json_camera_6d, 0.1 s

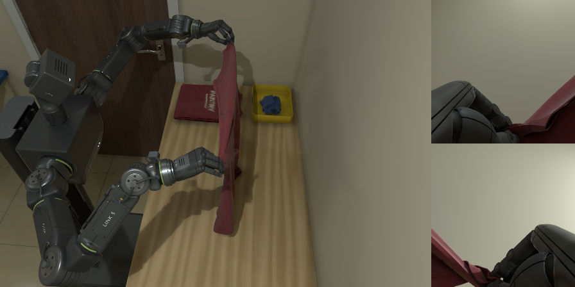R 10 51 823, 83 22 51, 52 -63 -58, 0, tips 14 29 103, 18 40 105, 3 36 104, -11 38 102, -23 39 92. L 52 -357 1173, 80 57 21, -50 42 76, 0, tips 15 -34 105, 19 -44 106, 3 -41 105, -10 -38 102, -23 -40 92. Base. Camera 1265, 1 -65 -76
{"right": {"position": [0.010, 0.051, 0.823], "rotation": [-0.196, -0.748, 0.634, 0.522, -0.627, -0.578], "gripper": 0.000, "thumb": [0.014, 0.029, 0.103], "index": [0.018, 0.040, 0.105], "middle": [0.003, 0.036, 0.104], "ring": [-0.011, 0.038, 0.102], "little": [-0.023, 0.039, 0.092]}, "left": {"position": [0.052, -0.357, 1.173], "rotation": [-0.344, 0.709, -0.615, -0.497, 0.419, 0.760], "gripper": 0.000, "thumb": [0.015, -0.034, 0.105], "index": [0.019, -0.044, 0.106], "middle": [0.003, -0.041, 0.105], "ring": [-0.010, -0.038, 0.102], "little": [-0.023, -0.040, 0.092]}, "base": [0.000, 0.000, 0.000]}

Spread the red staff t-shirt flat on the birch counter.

{"right": {"position": [0.008, 0.047, 0.809], "rotation": [-0.180, -0.748, 0.639, 0.499, -0.629, -0.596], "gripper": 0.000, "thumb": [0.018, 0.064, 0.081], "index": [0.014, 0.016, 0.090], "middle": [0.005, 0.027, 0.098], "ring": [-0.011, 0.039, 0.102], "little": [-0.023, 0.040, 0.092]}, "left": {"position": [0.052, -0.368, 1.166], "rotation": [-0.335, 0.713, -0.617, -0.477, 0.436, 0.763], "gripper": 0.000, "thumb": [0.020, -0.075, 0.076], "index": [0.014, -0.017, 0.091], "middle": [0.005, -0.031, 0.098], "ring": [-0.010, -0.038, 0.102], "little": [-0.023, -0.040, 0.092]}, "base": [0.000, 0.000, 0.000]}
